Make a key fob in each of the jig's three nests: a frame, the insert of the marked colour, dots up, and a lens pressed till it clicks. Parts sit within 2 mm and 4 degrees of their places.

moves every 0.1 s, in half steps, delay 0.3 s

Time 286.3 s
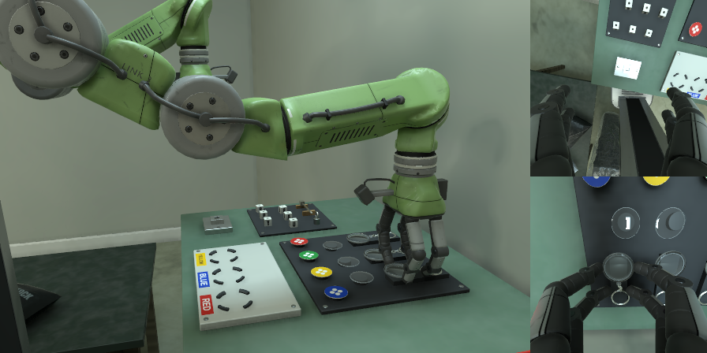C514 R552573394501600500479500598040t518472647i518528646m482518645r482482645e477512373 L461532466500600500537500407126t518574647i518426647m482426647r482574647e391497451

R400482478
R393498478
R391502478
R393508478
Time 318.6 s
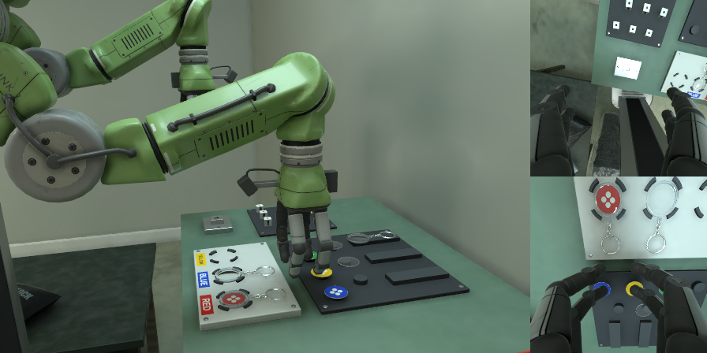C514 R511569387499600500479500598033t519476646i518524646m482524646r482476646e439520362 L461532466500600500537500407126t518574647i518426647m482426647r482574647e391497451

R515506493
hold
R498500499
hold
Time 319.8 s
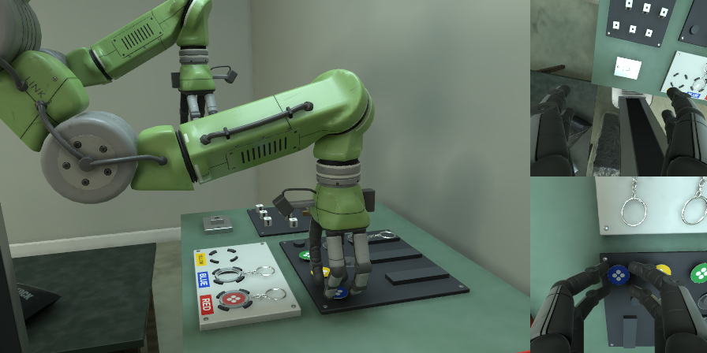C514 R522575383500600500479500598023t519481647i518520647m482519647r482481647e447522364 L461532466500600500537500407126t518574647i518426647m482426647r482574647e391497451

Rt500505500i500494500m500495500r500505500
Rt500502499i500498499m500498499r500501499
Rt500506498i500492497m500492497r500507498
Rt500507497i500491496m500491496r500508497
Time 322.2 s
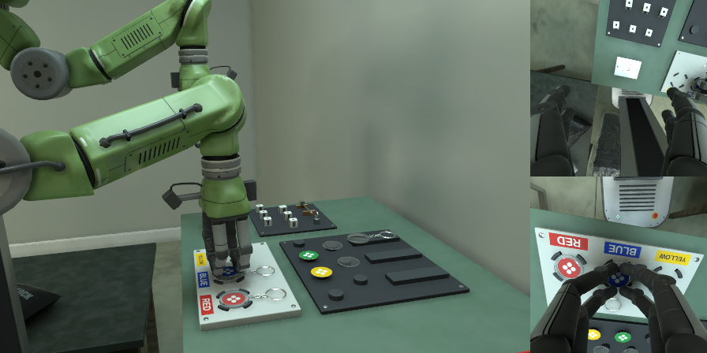C514 R480575399500600500462500593000t519492646i518509645m482508645r482490646e423521348 L461532466500600500537500407126t518574647i518426647m482426647r482574647e391497451

R500498500t499498500i500501500m500501500r500501500
Rt499496501i500503501m500504501r500498501
hold
Rt500497501i500503501m500504501
Rm500502500
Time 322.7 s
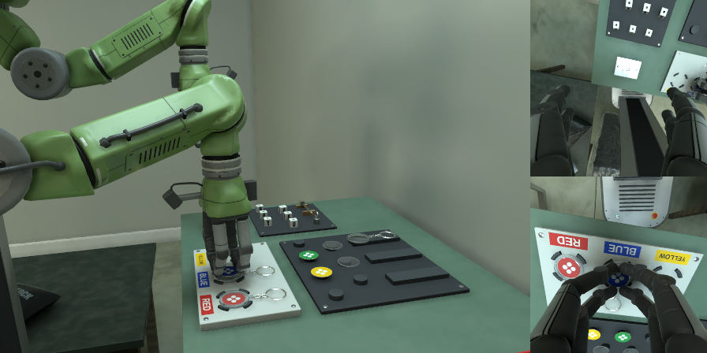C514 R480575399500600500462500593001t519492645i518509645m482508646r482490646e423521348 L461532466500600500537500407126t518574647i518426647m482426647r482574647e391497451

Ri500501500
hold
R500496500t500497500i500503500m500503500r500497500
R504478501t500492500i500508500m500508500r500491500
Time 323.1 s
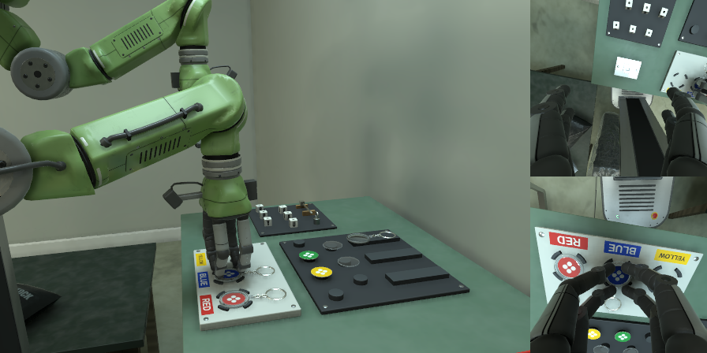C514 R480575399500600500462500593008t518488647i518512646m482512647r482489647e423521348 L461532466500600500537500407126t518574647i518426647m482426647r482574647e391497451

R514462503t500487500i500513500m500513500r500486500
R548468508500504500500t500489500i500512500m500512500r500488500
R582482513499510502500
R602492516497512501500
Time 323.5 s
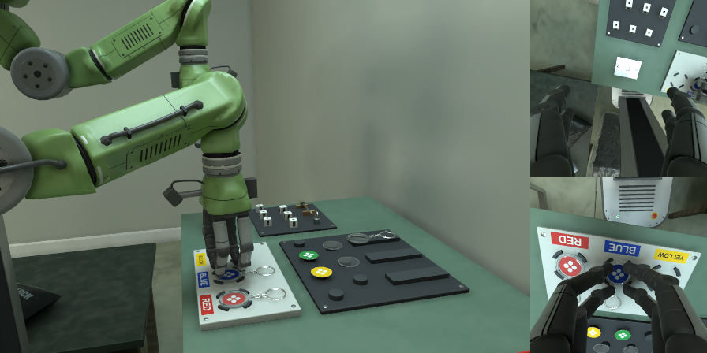C514 R481573399500600500462500593014t518485647i518515646m482515646r482486647e423520348 L461532466500600500537500407126t518574647i518426647m482426647r482574647e391497451

R608496518498512499500i500501500
R608498518501512498500
R604496517501512498500
R600496515501512498500
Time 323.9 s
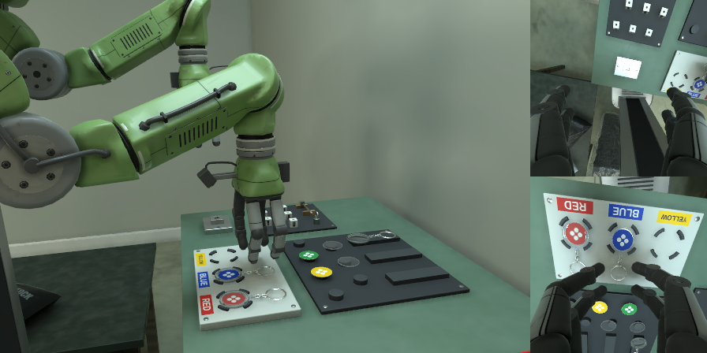C514 R496568401499600500467500595036t518474647i518526647m482526646r482474647e434521359 L461532466500600500537500407126t518574647i518426647m482426647r482574647e391497451

R592498515501512498500
R570506511
R548510508
R522508503
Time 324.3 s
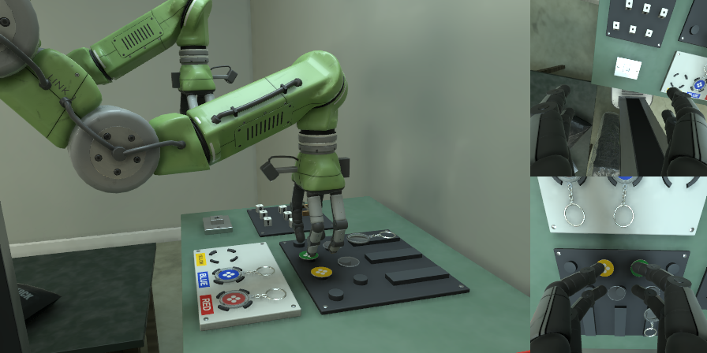C514 R520567405499600500476500597037t518474647i518526647m482526646r482474647e453520370 L461532466500600500537500407126t518574647i518426647m482426647r482574647e391497451

hold
hold
hold
hold
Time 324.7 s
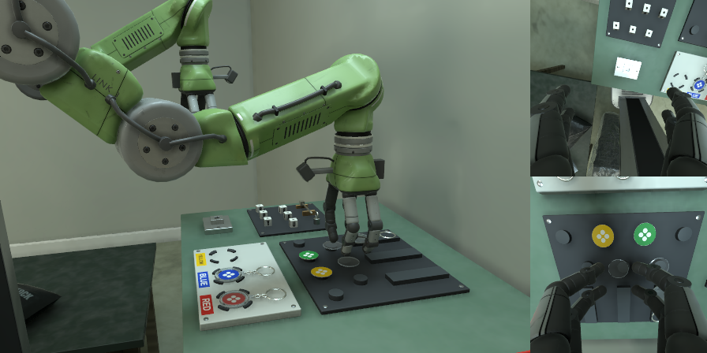C514 R531569407499600500479500598037t518474647i518526647m482526646r482474647e463519374 L462532466500600500537500407126t518574647i518426647m482426647r482574647e391497451

hold
R498518499t500501500i500499500m500499500r500501500
R496534499
R496532499
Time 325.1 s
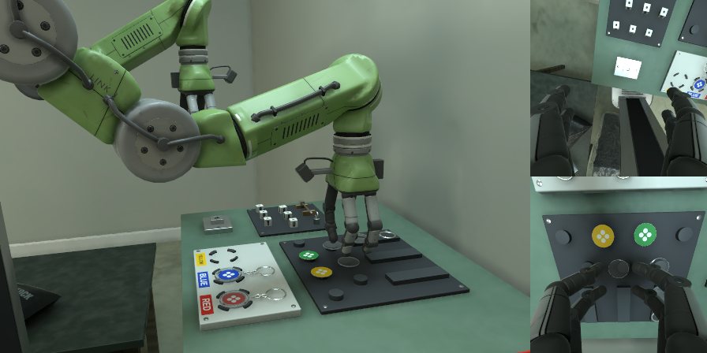C514 R531569407500600500479500598037t518474647i518526647m482526646r482474647e463519373 L461532466500600500537500407126t518574647i518426647m482426647r482574647e391497451

R498520499
R498510499
hold
hold
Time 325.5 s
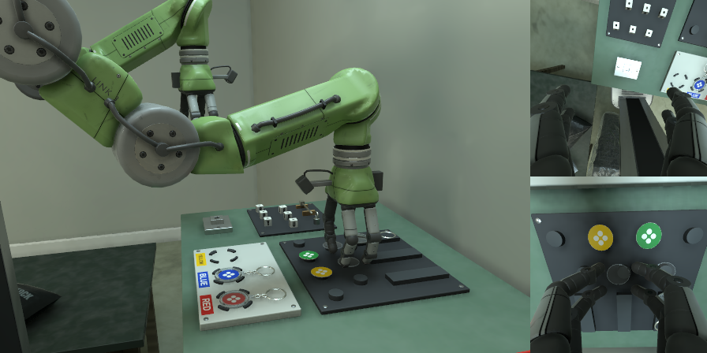C514 R531575407499600500479500598035t518475647i518526646m482526646r482475647e462520373 L461532466500600500537500407126t518574647i518426647m482426647r482574647e391497451

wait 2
Rt500505500i500495500m500496500r500505500
R499496497
Rt500505500i500495500m500496500r500505500
R498498499t500505500i500495500m500496500r500505500
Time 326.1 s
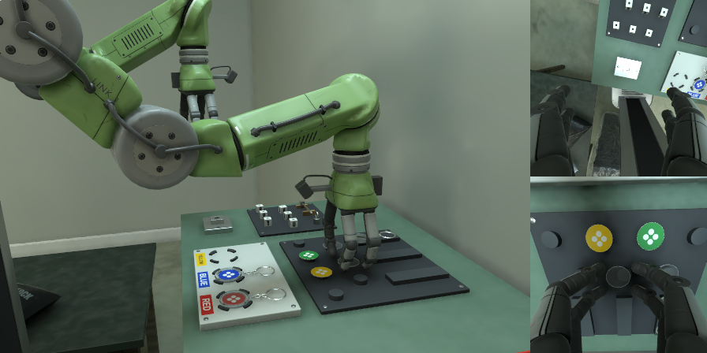C514 R531576407500600500479500598035t518475647i518525646m482526646r482475647e462521373 L461532466500600500537500407126t518574647i518426647m482426647r482574647e391497451

Rt500505500i500495500m500496500r500505500
Rt500505500i500495500m500496500r500505500
Rt500505500i500495500m500496500r500505500
Rt500505500i500495500m500496500r500505500
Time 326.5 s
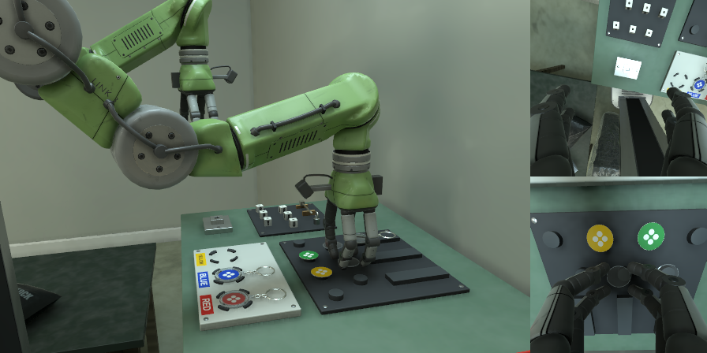C514 R531576407500600500479500598021t518482647i518519647m482521646r482481647e462521373 L461532466500600500537500407126t518574647i518426647m482426647r482574647e391497451

Rt500505500i500495500m500496500r500505500
Ri500495500m500496500r500505500
Rm500496500r500503500
Rm500496500
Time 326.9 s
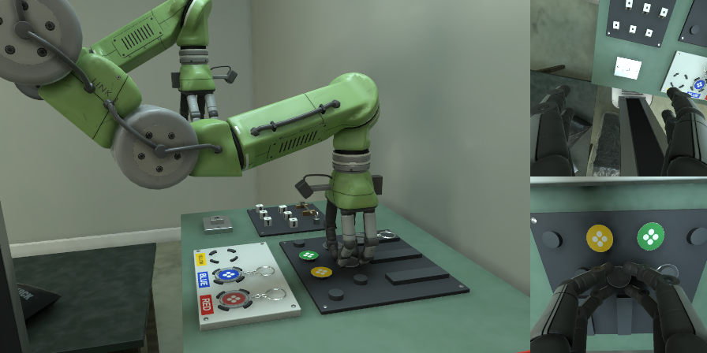C514 R531576407500600500479500598009t518488647i518514647m482516646r482487647e462521373 L461532466500600500537500407126t518574647i518426647m482426647r482574647e391497451

Rt500502499i500496498m500498499r500503498
Rt500500499i500498500m500496500r500502500
Rt500499500m500495500r500502500
Rt500499501i500498500
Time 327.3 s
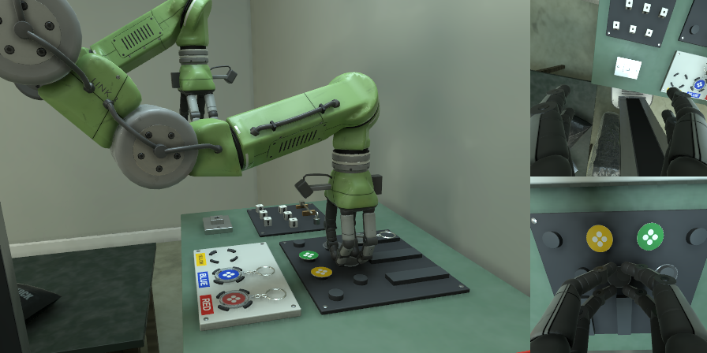C514 R531576407500600500479500598004t518491647i518511647m482513647r482489647e462521373 L461532466500600500537500407126t518574647i518426647m482426647r482574647e391497451

Ri500498499m500495499
R499498497i500498499m500495499r500503499
R491482497i500498499
R478466497i500498499m500495498r500504498
R444474490m500495498r500505498
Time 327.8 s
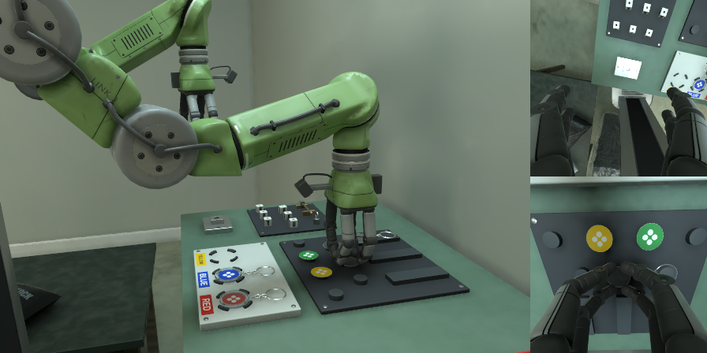C514 R531576407500600500479500598004t518490647i518510647m482511648r482489648e462521373 L461532466500600500537500407126t518574647i518426647m482426647r482574647e391497451

R412490485i500498499
R394500483t500501499r500506497
R390502482m500495497
R392502482r500507497
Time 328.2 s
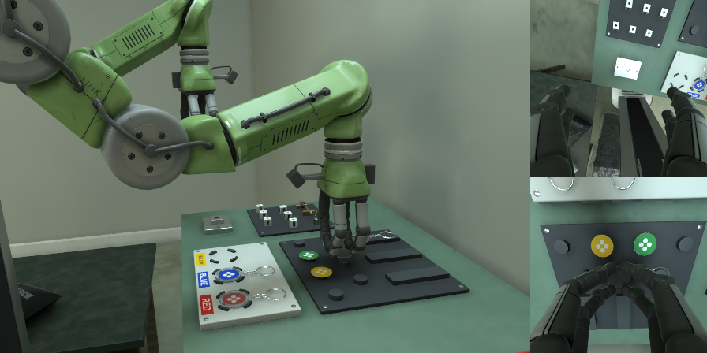C514 R528571406500600500479500598003t518490647i518510647m482510648r482488648e457521371 L462532466500600500537500407126t518574647i518426647m482426647r482574647e391497451

R394502483r500507497
R396504482r500508497
R404506484m500494498
R428514488
